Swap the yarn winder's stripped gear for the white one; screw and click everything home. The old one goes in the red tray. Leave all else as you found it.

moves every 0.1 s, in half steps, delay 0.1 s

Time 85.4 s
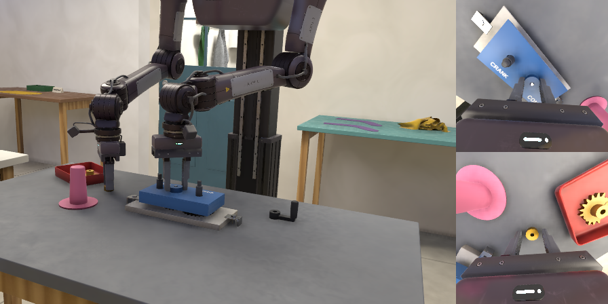C513 R422589523500600500462500593042e450505603 L472578488500600500406500465031e544504540

R503504501 L503508501
R503506501 L503508501
R503506501 L503508501
hold
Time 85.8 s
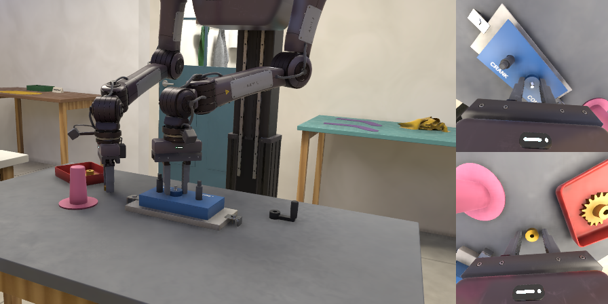C513 R422591523500600500462500593042e450505602 L472580488500600500406500465031e544504540

L503502501
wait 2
R502500499500500500460 L503502501500500500515
R502500499500500500460
R503498501500500500460
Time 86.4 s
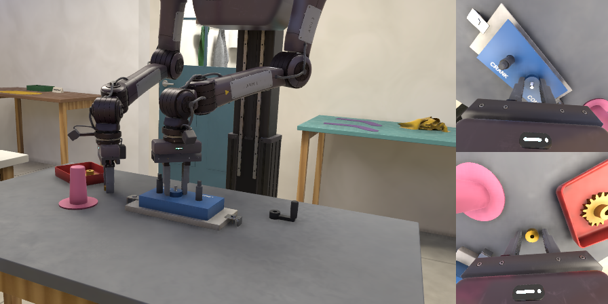C513 R422591523500600500462500593042e450505602 L472580488500600500406500465031e543504539

hold
R501498502500500500472
hold
R504490499 L503488501
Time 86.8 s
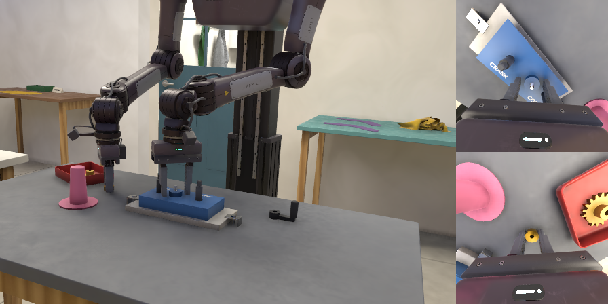C513 R422591523500600500462500593026e450505602 L472581488500600500406500465046e543504540

R508474497500496500500 L503472501
R521456488500490500500 L509452501500494500500
R544446474500484500500 L522436501500486500500
R562442461500482500500 L544438499500482500500
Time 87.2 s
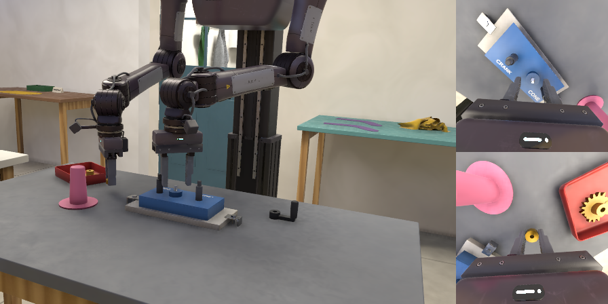C513 R425584521501600500457500591026e452505603 L473573488500600500407500462046e545504540

R574444450500482500500 L573454495500480500500
R580448444500480500500 L592476497500480500500
R582452443500480500500 L601496496500480500500
R584458443500482500500 L602510495500480500500
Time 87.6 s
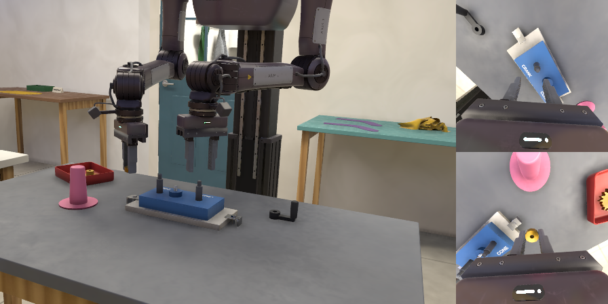C513 R441572510500600500444500583026e454505598 L490565488500600500414500449046e557505544

R586464442500482500500 L603520497499480498500
R586474442500480500500 L599526499499480498500
R586484442500480500500 L597530497500480500500
R577502449500482500500 L595534498500480500500
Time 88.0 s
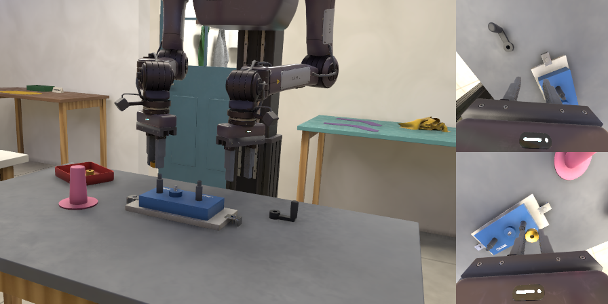C513 R463566495500600501431499573026e456505583 L515570487499600500424500434046e566503559

R561524461497482499500 L589536498499482498500
R536536477497484499500 L574530499499482498500
R514534491499488498500 L553522500500480500500e490494519
R502522499 L530512500500484500500e496498508
